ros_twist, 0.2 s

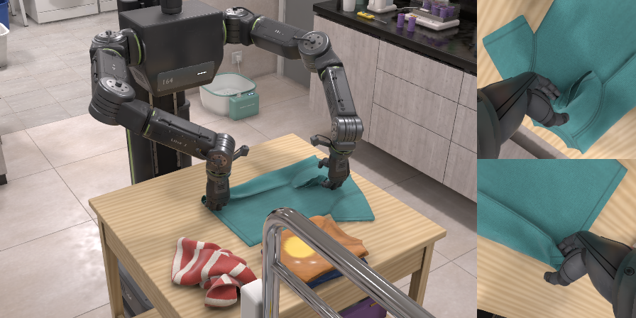R 442 -90 854, -80 17 -58, 56 -11 -82, 35, tips 12 15 104, 17 64 105, 4 63 105, -10 65 102, -23 66 92. L 536 213 859, -79 14 -60, -59 10 80, 37, tips 12 -15 104, 18 -64 105, 4 -64 105, -10 -65 102, -23 -66 92. Base. Camera 1663 -795 1776, -73 47 -50, 54 84 -1

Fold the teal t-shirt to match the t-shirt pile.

right_twist: {linear: {x: 0.048, y: 0.000, z: 0.004}, angular: {x: -0.06, y: -0.12, z: 0.04}}
right_gripper: {position: 0.038}
right_thumb: {thumb_x: 0.000, thumb_y: 0.000, thumb_z: 0.000}
right_index: {index_x: 0.000, index_y: 0.000, index_z: 0.000}
right_middle: {middle_x: 0.000, middle_y: 0.005, middle_z: 0.004}
right_ring: {ring_x: 0.000, ring_y: 0.000, ring_z: 0.000}
right_little: {little_x: 0.000, little_y: 0.000, little_z: 0.000}
left_twist: {linear: {x: 0.036, y: -0.002, z: 0.004}, angular: {x: -0.01, y: -0.12, z: 0.00}}
left_gripper: {position: 0.038}
left_thumb: {thumb_x: 0.000, thumb_y: 0.000, thumb_z: 0.000}
left_index: {index_x: 0.000, index_y: 0.000, index_z: 0.000}
left_middle: {middle_x: 0.000, middle_y: 0.000, middle_z: 0.000}
left_ring: {ring_x: 0.000, ring_y: 0.000, ring_z: 0.000}
left_little: {little_x: 0.000, little_y: 0.000, little_z: 0.000}
cmd_vel: {linear: {x: 0.000, y: 0.000}, angular: {z: 0.00}}
